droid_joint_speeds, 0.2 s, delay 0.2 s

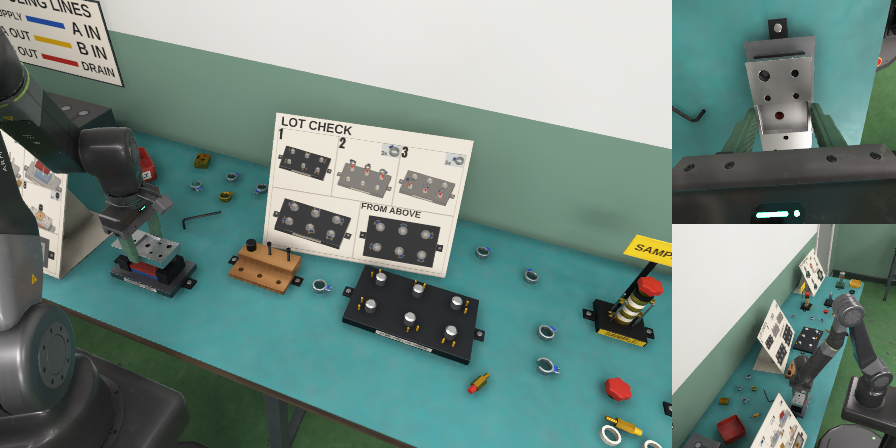R joints -31 36 114 1 31 120, 394 127 82, 0 0 -100, -100 -1 0, 58. Torso joints 482. Base. Camera -40 -415 716, 70 23 -68, 36 -93 5

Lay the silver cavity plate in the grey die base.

[0.00, 0.07, 0.01, 0.00, -0.08, 0.00, 0.56, 0.000, 0.000, 0.000, 0.00]
